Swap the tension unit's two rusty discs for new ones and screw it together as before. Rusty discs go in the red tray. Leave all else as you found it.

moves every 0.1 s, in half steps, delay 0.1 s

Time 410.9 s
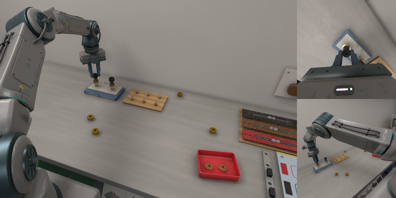C536 R439628485499600500587501549024e423545402

hold
hold
R502498500500498498512
hold
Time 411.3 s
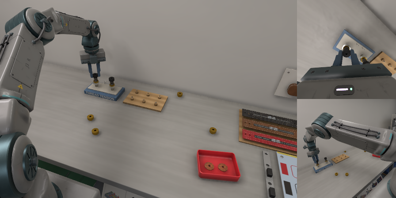C536 R439628485499600500594501534024e422546402

hold
R500500500500500500500
R500500500500490500500
R500500500500452500500
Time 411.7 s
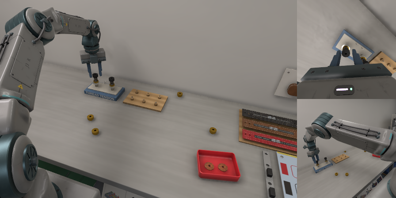C536 R440627485500600500594500535036e422545402

R500500500500414500500
R500500498500398500500
R500500498498396502500
R500500500498394502500
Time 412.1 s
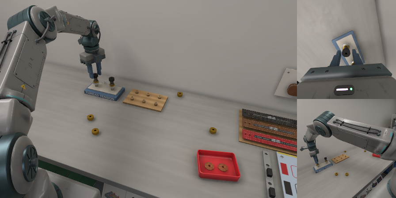C536 R440628485500600500564500577036e424544402

R500500500500394500500
R500500500500394500500e510494499
R500500500500394500500
R500502500498394502500
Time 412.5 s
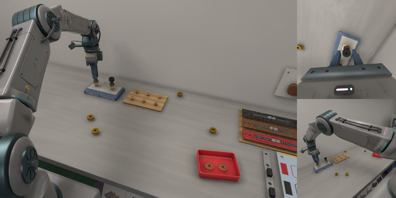C536 R440627485500600500481500598036e428542402

R500500498498394502500
R500498498500394500500
R498498500500394500500
R500500500500394500500
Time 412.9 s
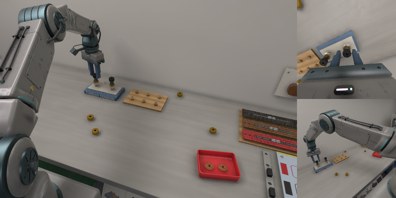C536 R439627485500600500417500555036e432541402

R500502500498396502500
R500500500498396500500
R500500500500394500500
R500500500500394502500
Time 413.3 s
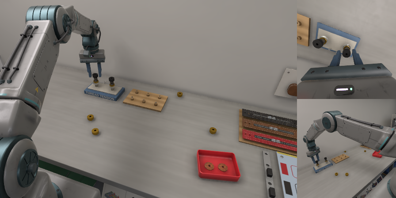C536 R439627485500600500402500481036e436541402

R500500500500394502500
R500500500500394500500
R498500498500394500500
R500500498498394500500
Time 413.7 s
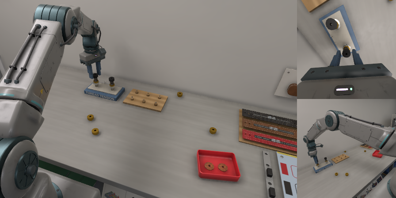C536 R439627485500600500444500417036e441541401

R500500500498394500500
R500500502500396502500
R500500500500396502500
R500500498500394500500
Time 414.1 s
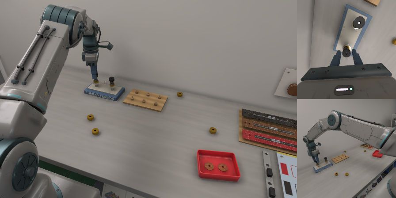C536 R439627485500600500510500400036e445542402

R498500500500394500500
R500500500500394502500
R500500500500404502500
R500500500500442500500
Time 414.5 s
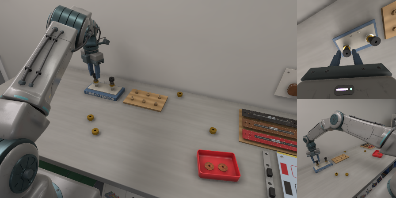C536 R439627485500600500577500436036e449543401

hold
R500500500500498500500
R502500500500500500482
hold
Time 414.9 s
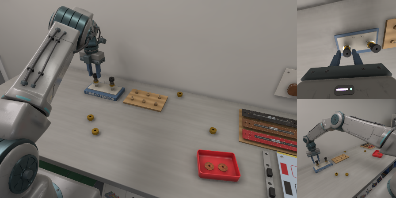C536 R439628485500600500591500458036e450543401

hold
hold
hold
R498500500500528500500
R498500500500570500500
